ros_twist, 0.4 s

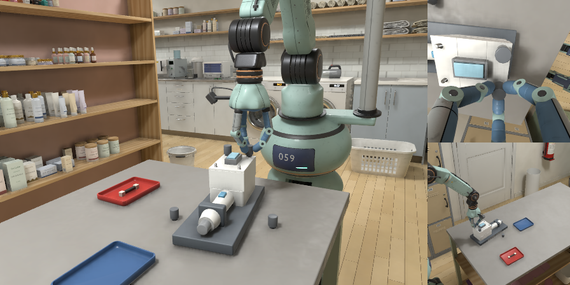R 424 -6 934, 1 0 -100, -96 28 -1, 14, tips 0 -15 145, 13 7 145, -13 7 145. Base. Camera 1120 284 1145, -84 -47 -26, -48 88 -3

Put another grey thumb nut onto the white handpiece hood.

twist: {linear: {x: -0.001, y: 0.000, z: -0.001}, angular: {x: 0.00, y: -0.01, z: -1.33}}
gripper: {position: 0.000}
thumb: {thumb_x: 0.000, thumb_y: 0.000, thumb_z: 0.000}
index: {index_x: 0.000, index_y: 0.000, index_z: 0.000}
middle: {middle_x: 0.000, middle_y: 0.000, middle_z: 0.000}
cmd_vel: {linear: {x: 0.000, y: 0.000}, angular: {z: 0.000}}
